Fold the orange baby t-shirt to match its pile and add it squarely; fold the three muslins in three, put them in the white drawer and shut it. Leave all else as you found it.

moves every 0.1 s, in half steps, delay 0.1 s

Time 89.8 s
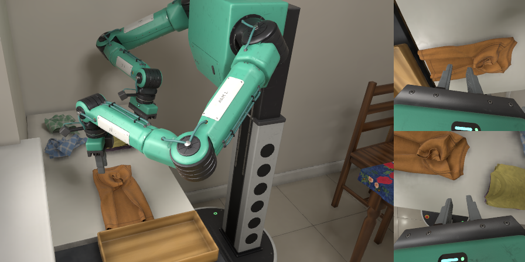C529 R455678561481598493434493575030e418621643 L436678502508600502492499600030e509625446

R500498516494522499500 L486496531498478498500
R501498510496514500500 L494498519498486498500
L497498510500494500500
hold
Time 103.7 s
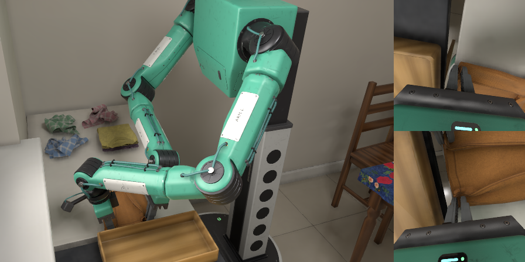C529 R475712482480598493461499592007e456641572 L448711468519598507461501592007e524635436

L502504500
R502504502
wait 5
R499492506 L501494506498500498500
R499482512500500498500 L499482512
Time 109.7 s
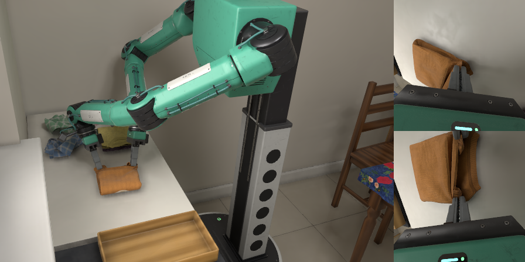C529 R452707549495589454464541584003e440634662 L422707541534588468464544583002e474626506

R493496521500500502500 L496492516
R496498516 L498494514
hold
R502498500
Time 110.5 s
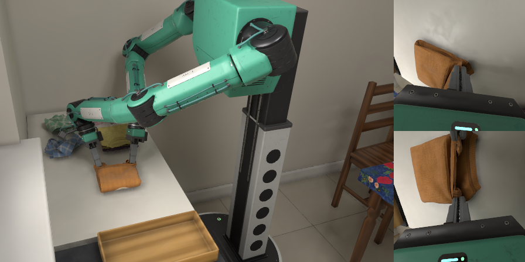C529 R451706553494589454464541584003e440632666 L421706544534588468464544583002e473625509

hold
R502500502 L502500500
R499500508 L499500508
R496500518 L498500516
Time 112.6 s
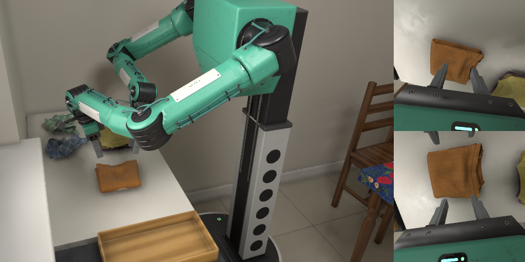C529 R454686544483597486462507592050e429631637 L425686533522598500461509592049e480621469

R526494435510500503500 L528496435510500503500
R520496450506500503500 L522498450506500503500
R511498475 L511498475
L505498495
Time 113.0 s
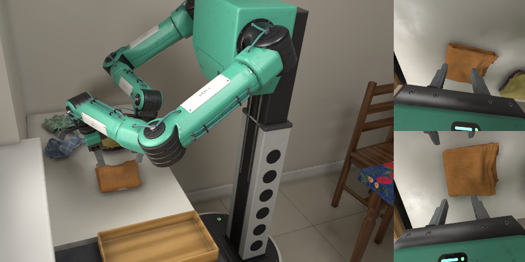C529 R459685530480598493462499592050e430634617 L430685520519598507461501592049e490622455

R500500504500500500500
hold
R502498500
hold
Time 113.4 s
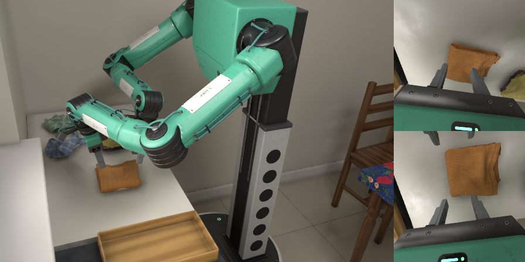C529 R459685529480598494462498592050e430634616 L430685519519598507461501592049e490622454

R502504496500500500497 L504504496500500500497
R503514492e501500494 L507514493500502500500
R504528486498502500493e507506491 L512528487502504500493
R504542480498504500500e514514487 L514542484502504500500
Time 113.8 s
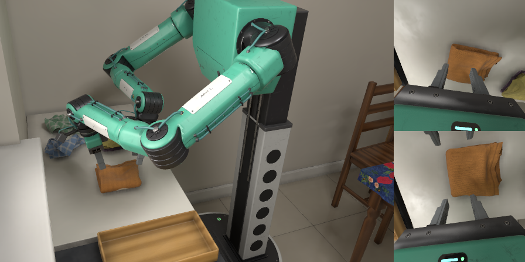C529 R459687528480598494462498592047e431634615 L431686518519598507462501592046e491623454

R506552481498506500494e518522488 L516552484500504500494
R504552484498504500500 L514554487500506500500
R503554490498504500500 L509554491e507516507
R503556492 L507556495e505516511
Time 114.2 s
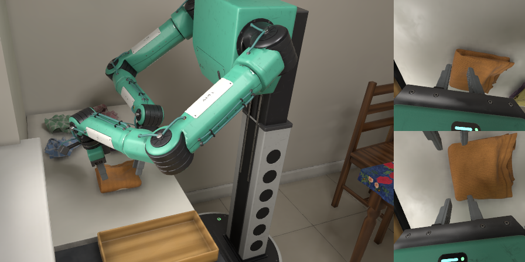C529 R460697524480598493465499594034e434638613 L433696515520598507465500594034e494626453

R503550494 L504550498
R502538498 L504540498
R500524500 L504524500
L502510502
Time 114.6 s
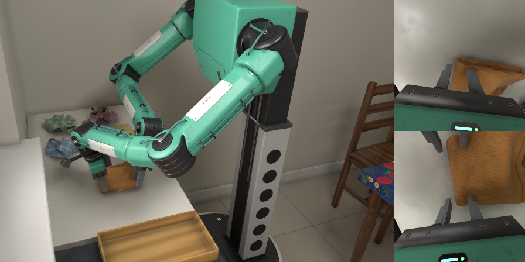C529 R460707523480598493466500594034e437642612 L434707514520598507466500594034e495630455

hold
R502498502
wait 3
R500498502 L500498502
hold
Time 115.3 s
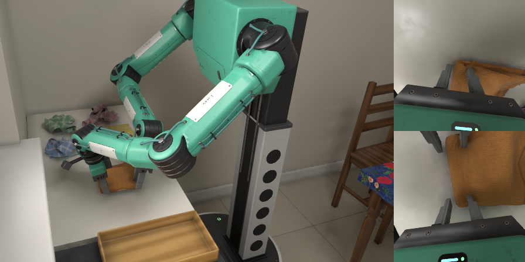C529 R460709523480598493466500594034e438643612 L434709514520598507466500594034e495631456

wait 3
R502500502 L502500500
R502502502 L502502500
R500504502 L502504500
R500504500 L504504502
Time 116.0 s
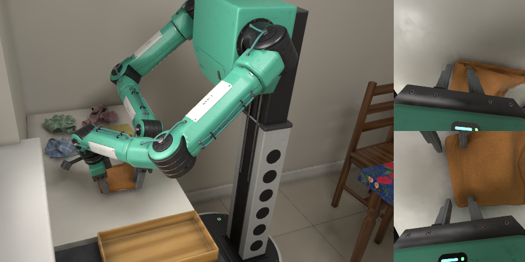C529 R460709524480598493466500594034e438643612 L434709514520598507466500594034e495631456

R500504500 L504504502
L504504502
R500502500
R500502500
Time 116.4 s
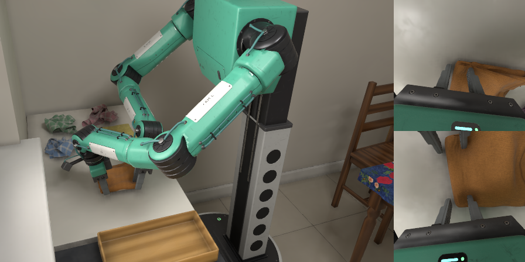C529 R460710523480598493466500594034e438643612 L434710514520598507466500594034e495631456

L502504500
R502502502
hold
R500502500
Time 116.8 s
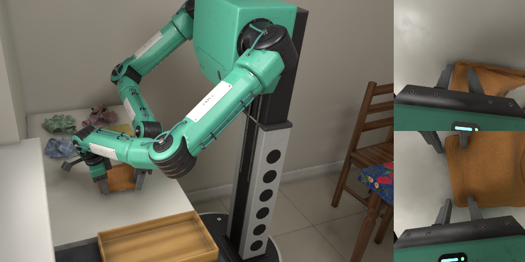C529 R459710523480598493466500594034e438643612 L434710514519598507466500594034e495631456

hold
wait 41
L504504502
R500504502
L504506502
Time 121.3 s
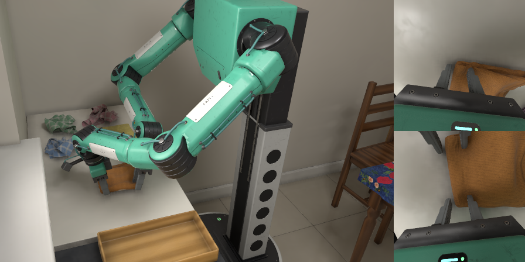C529 R459711523480598493466500594034e438643612 L434710514519598507466500594034e495631456

R500504500
R500506500 L504506500
hold
R500504502500500500491 L504508500500500498492
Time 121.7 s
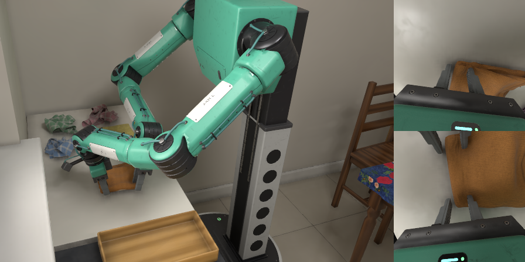C529 R459711523480598493466500594034e438643612 L434710514519598507465500594034e496631456

hold
L504506500
L504506498498500500497
R500506498 L504508498
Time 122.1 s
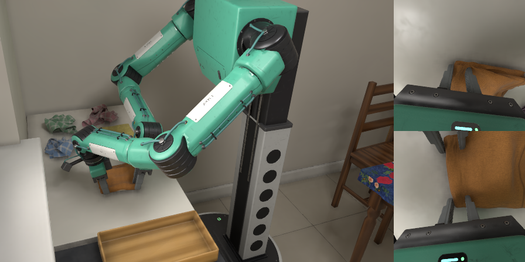C529 R459711524480598494466499594025e438643612 L434710514520598508465499594023e495631457

hold
R502504500498498498490 L506508499498500500490
R502506500498498498490 L506508499498500498490
R500506500498500500500
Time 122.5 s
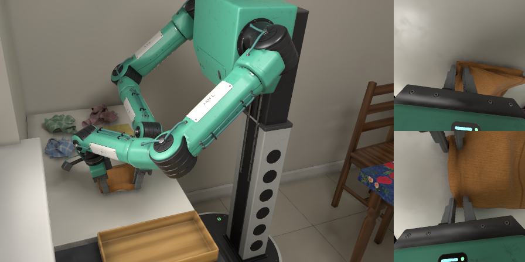C529 R459711524481598493465499594017e438643612 L434710514519598508465499594014e496631457

hold
R500506500498500500492 L504508496498500500494
hold
hold
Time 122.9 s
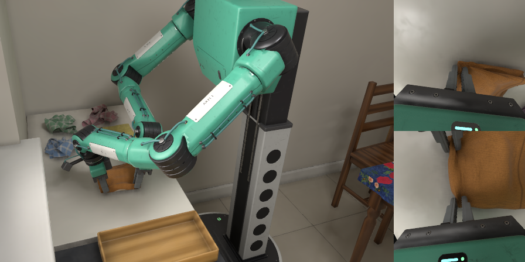C529 R459711523480598493466500594010e438643612 L434710514519598507465500594009e495631457

hold
R500506500500500500495 L506508499500500498495
R500506500500500500495 L506506499500500498495
hold
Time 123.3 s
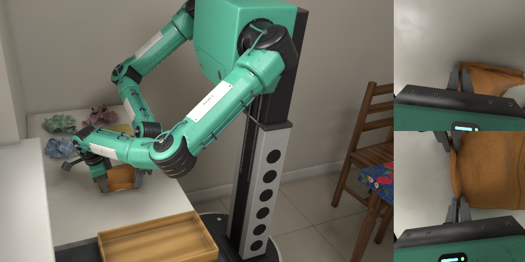C529 R459711523480598493466500594005e438643612 L434710514520598508465499594006e495631457

L504508498
hold
R502506500500500500490
hold
R500506502
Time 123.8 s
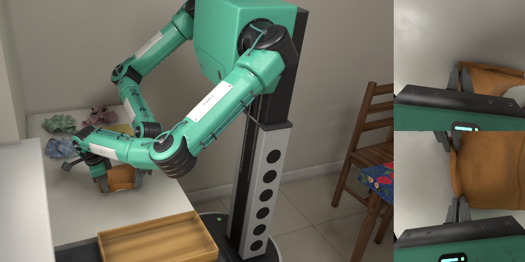C529 R459711523480598493466500594005e438643612 L434710514520598508465499594006e495631457

R500506502
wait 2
R500496504 L504498502498502500500
R499484508 L503486506
R496468514 L501472510
R496456518 L498458514
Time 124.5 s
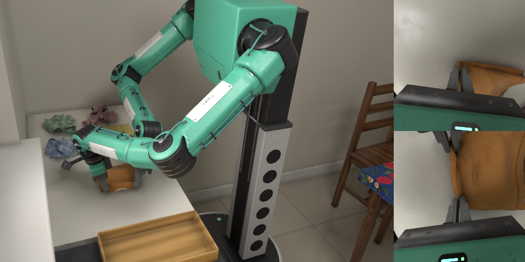C529 R459710524480598493466500594004e438643613 L434709514520598507466500594005e495631456

R498450520 L496450516
R498450520e480478514 L496450520498500502500
R496450520 L495452522
R495450522 L495452522500500500500
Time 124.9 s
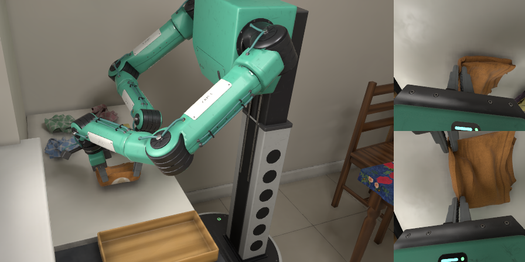C529 R458700527480598493466500594004e435640617 L433700518520598506466501594005e493628456

R495454524500498498500 L495452522
R495452524 L497452524500498500500
R495452524 L497452522e481480506
R495452524 L497450522e481478506
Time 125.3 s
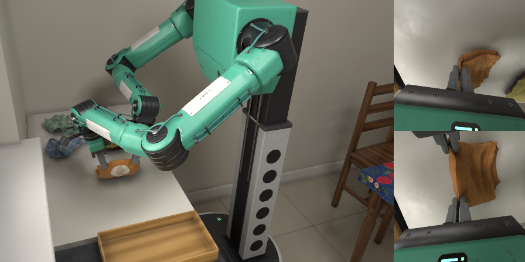C529 R457690532481598492465500594004e431636621 L432690522520598506465501594005e490625457

R498452520502498500500 L498450518e483480506
R498452518 L498450518500498500500e485482504
R500452516 L498450516
R498450518500498502500e483476508 L500452514500498498500
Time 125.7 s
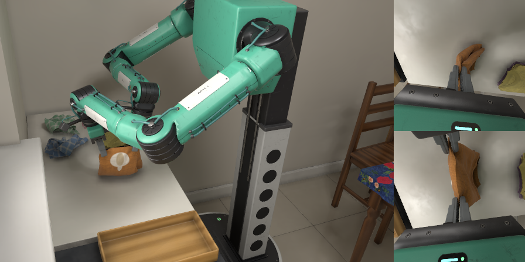C529 R456680536481598493464500593004e428631624 L431679526519598506465501594005e487621457

R498450516e483472506 L502450514
R500450516502498500500 L502448514500498500500
R502450514 L502448514
R502450514500498500500 L503448512498498500500
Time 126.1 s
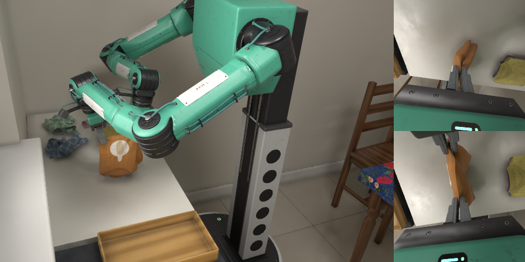C529 R455669540481598493463499593004e425626625 L431669529520598507463501593005e484617458

R502448514e478460501 L503448512
R503450512500498500500e470444497 L503450512500498500500
R501458510502498500500e475446493 L503458508
R503470506e482460498 L504468504
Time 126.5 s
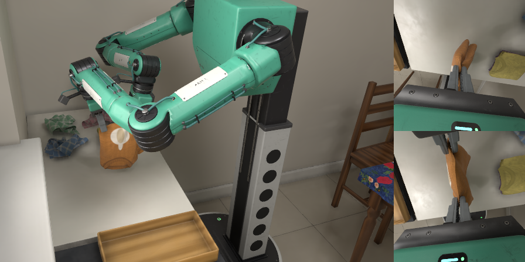C529 R455659543481598492462500592004e421619625 L431659532520598506462502593005e482613459

R504484502e490478501 L504484502
hold
hold
L502498500
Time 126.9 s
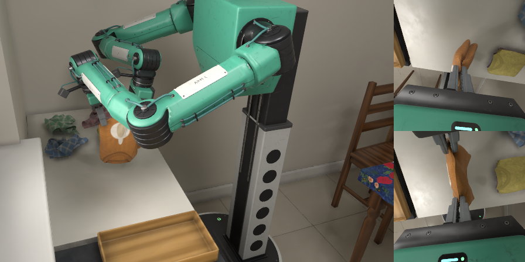C529 R456655543481598493461499592004e418613625 L431655533520598507462501592005e481611459

R502498500
L502498500
hold
hold
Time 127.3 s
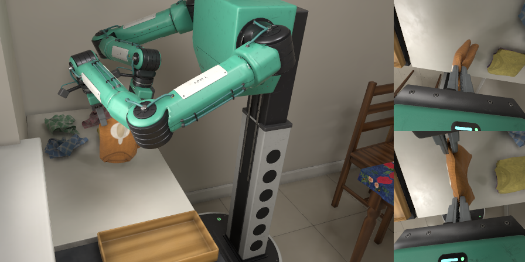C529 R455655543481598493461499592004e418613625 L431655533520598507462501593005e481611459

hold
hold
hold
hold
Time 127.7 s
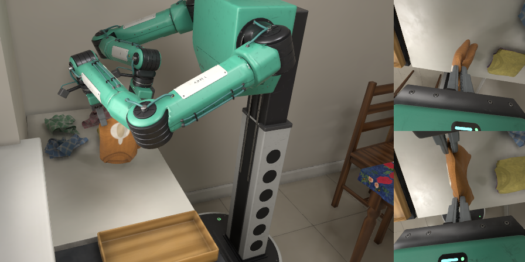C529 R455655543481598493461499592004e418613625 L431655533520598507462501593005e481611459

hold
hold
R510500485 L510500485500498500500
R518502468e494488461 L516502468
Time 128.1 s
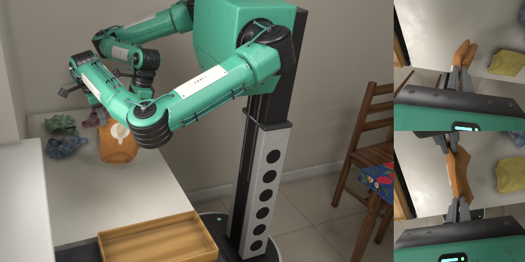C529 R455655543481598493461499592004e418613625 L431655533520598507462501593005e481611459

R526508451e493476439 L524506450
R529512441e500488432 L527510443
R529518443e511508439 L527516445
R526520453e514516449 L524520452
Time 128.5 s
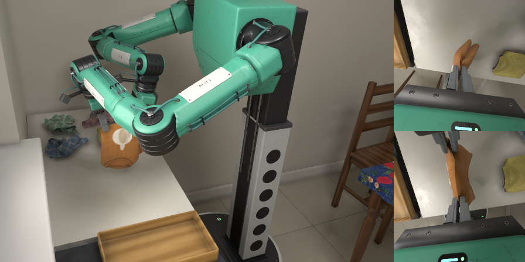C529 R459657534481598493461499592004e418611613 L435656524519598507461501592005e487612451

R520522464 L519524462
R515526472 L513526471
R512528479 L510526481
R509530489 L507530489500498500500
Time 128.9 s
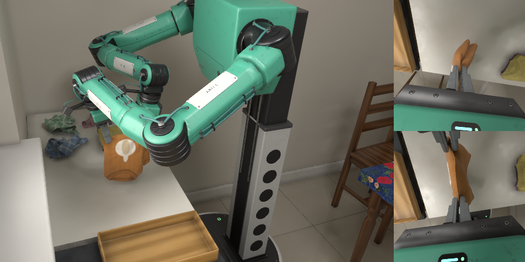C529 R463662525481598494461499592004e421615604 L439661515520598507461501592005e493614445

R504534498498498502500 L504536496
R499540506 L500540504
R495544511 L496544514
R494546517498500500500 L494546517498500500500e490514521
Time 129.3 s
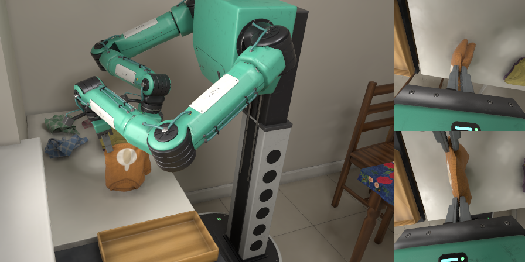C529 R464669524480598493461499592004e423618603 L439669513520598507460501592005e495618445

R493544521494500497500 L493542521494500499500
R493540523492500497500 L491538523492500499500
R491536525490500497500 L491536527490500497500
R491534529490500497500e507522563 L491534529490500497500
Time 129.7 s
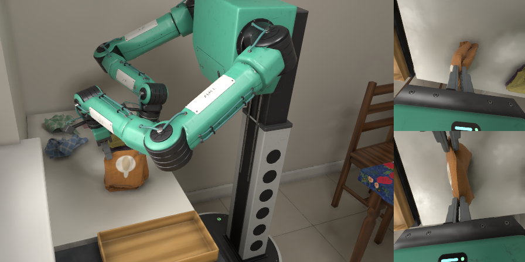C529 R462679528481598490461502592004e424623611 L438678517521598504461505592005e493621450

R488532533491500495500 L488534533490500497500
R488532535491500495500 L488532535490500497500
R488532535490500497500 L488530535490500497500
R488532535488500497500 L486530535490500499500
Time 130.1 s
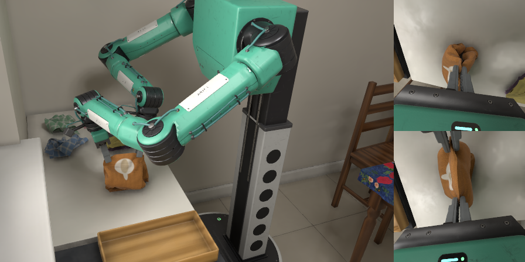C529 R460686534484597483461509592004e425626624 L435686524524597497461513591005e487623459

R488530535488500497500 L488530535490500499500
R488530535490500497500 L488530535490500497500
R488530533490500497500 L488528533490500497500
R488530533489500495500e509496557 L488528533490500497500
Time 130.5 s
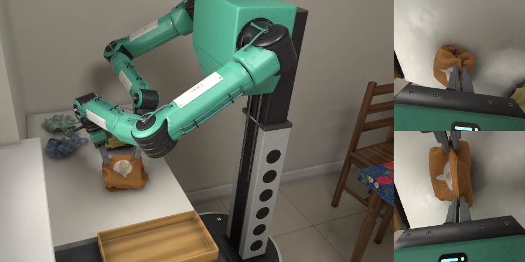C529 R457693542486596476461517591004e427628638 L432693531526596490461520590005e482625471

R486528533489500495500e509492559 L488528533488500497500
R488528533488500497500e511492558 L486528533488500497500
R488528533488500497500 L486526533490500497500
R488528535488500497500 L488526535490500497500
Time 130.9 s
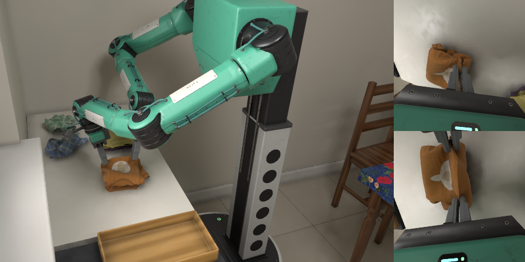C529 R454700549489594468462526589004e430627650 L429699538529594482462528588005e478627484

R486526535490500497500 L486526535488500497500
R488524533490500497500 L486526533488500499500
R489518527490500497500 L489520527492500499500
R494514519492500497500 L494512519494500499500
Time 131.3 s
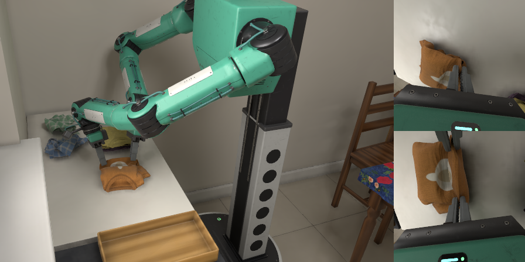C529 R450705556491592461463533587004e433625662 L425705546532591475463536585005e475627500

R497506510 L497504510
hold
hold
hold
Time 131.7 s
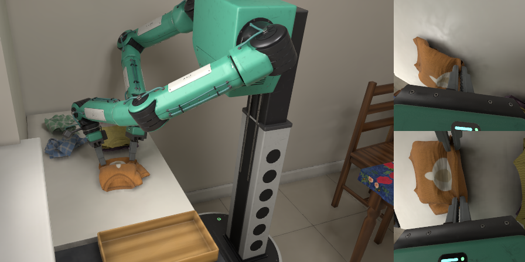C529 R449707559493590458463537585004e435625666 L424707548532591472463539584005e475627507

hold
hold
R504500496
hold
hold
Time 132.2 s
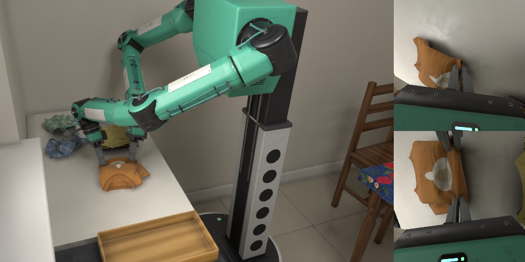C529 R449707559493590458463537585004e435625666 L424707548532591472463539584005e474627507

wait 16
R500500504 L502500502
R499500508 L501500506
R497500512 L499500512500502500500
R496500514 L496500516
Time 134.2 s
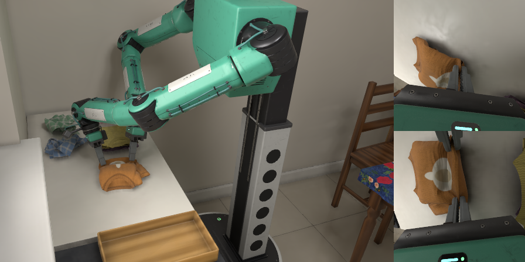C529 R449708560493590458463537585004e435624666 L424707549532591473463539584005e474627508

R494502517 L496500516
R494502517502500500500 L496500516
R494502517
R496502516
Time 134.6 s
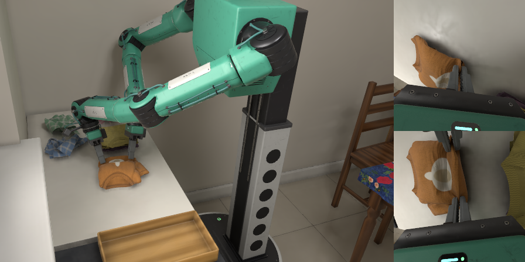C529 R448708563493591458463536586004e436623669 L423708553532591472464539585005e474627513

R497500510
hold
hold
hold
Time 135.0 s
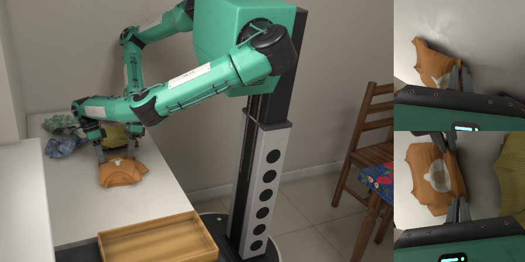C529 R447708565493591459463536586004e436622671 L423708553532591472464539585005e474627513

hold
hold
L504498498
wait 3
R501500506500502498516 L502498500500500500515
R499500510 L502498502
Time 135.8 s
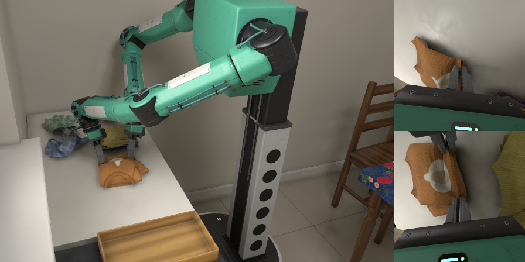C529 R447708565493591459463536586004e436622671 L423708553532591472464539585005e474627513

hold
hold
L502498498500500500497
hold
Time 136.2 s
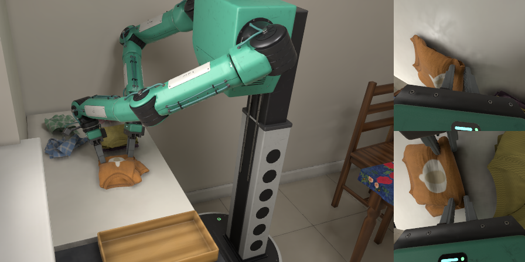C529 R446708567493591459464536586020e437621672 L423708553532591472464539585020e474627514

L504498498500500500509
hold
hold
L502498498
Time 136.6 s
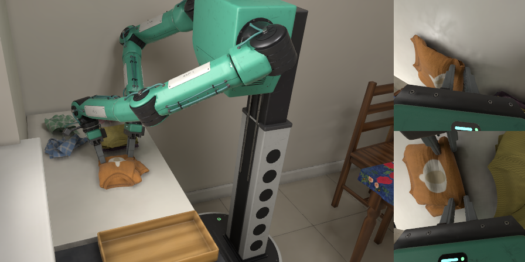C529 R446708567493591459464536586020e436621672 L423708553532590472464539585019e474627514

hold
hold
R507484495506500503500e487494486 L505484495506500503500e495492473
R511466489511500505500 L505466489511500505500
R515446478517500508500 L506446481517500506500
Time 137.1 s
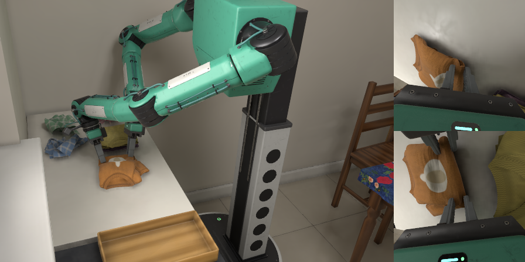C529 R447706566492592461464534587020e436621671 L423706553531591474464537586019e474626512

R519436474523500509500 L509434477523500509500
R521426472525498509500e462492431 L509426475525500509500
R521424474525498511500e459488423 L509424475525500509500
R521426474525500511500e462490415 L509424479525500509500
